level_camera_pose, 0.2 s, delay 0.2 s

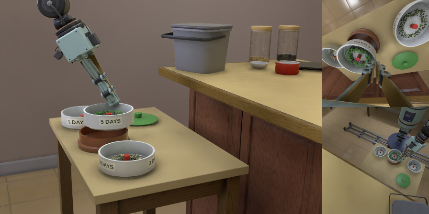R -155 306 1211, 50 86 -3, 7 0 100, 4. Camera 437, 0 27 96, 100 -1 0
R461576553550586497507500600004

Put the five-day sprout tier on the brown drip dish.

R458580554549587495510500599000
